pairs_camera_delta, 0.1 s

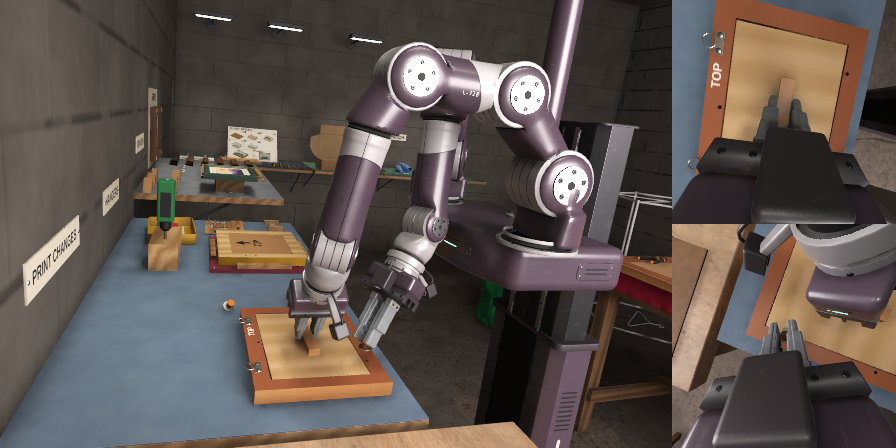R 51 190 806, -49 85 -21, -70 -24 67, 13. L -54 193 875, -22 69 69, 96 3 28, 19. Base. Camera 1310, 10 -97 -22

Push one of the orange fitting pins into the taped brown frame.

R: position x=-1 y=+2 z=+2 grip=-13 | L: position x=+0 y=+4 z=+1 rotation rx=-0.1 ry=+0.1 rz=-0.1 grip=-19 | base forward=+0 left=+0 turn_left=+0.0
